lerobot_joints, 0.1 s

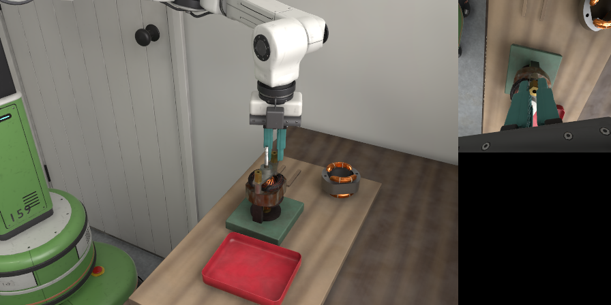R joints -78 77 94 90 -77 -86 41, 756 246 167, 0 0 -100, 81 59 0, 12. Torso joints 526. Camera 1235 -386 677, -58 61 -54, 74 68 -3
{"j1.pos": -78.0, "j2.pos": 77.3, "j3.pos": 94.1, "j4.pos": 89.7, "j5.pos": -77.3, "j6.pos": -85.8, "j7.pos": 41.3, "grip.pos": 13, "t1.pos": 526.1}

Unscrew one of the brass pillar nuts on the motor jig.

{"j1.pos": -78.3, "j2.pos": 75.6, "j3.pos": 92.5, "j4.pos": 90.0, "j5.pos": -75.6, "j6.pos": -87.5, "j7.pos": 14.2, "grip.pos": 0, "t1.pos": 527.3}
